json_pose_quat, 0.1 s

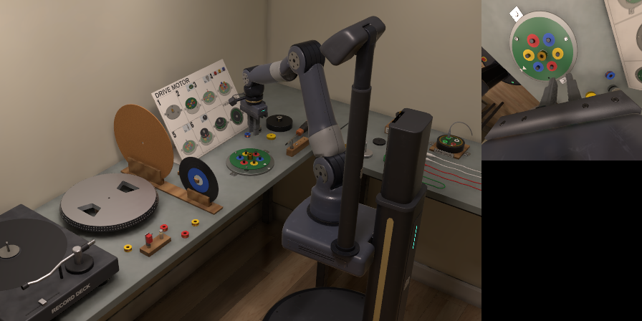R 485 -193 111, 0 0 -100, 94 -35 0, 21. Base. Camera -624 1637 1261, 46 -72 -51, -84 -54 0
{"arm": {"position": [0.485, -0.193, 0.111], "rotation": [0.002, 0.821, 0.571, -0.001], "gripper": 0.021}, "base": [0.000, 0.000, 0.000]}

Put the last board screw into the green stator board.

{"arm": {"position": [0.448, -0.231, 0.112], "rotation": [-0.002, 0.801, 0.599, -0.001]}}
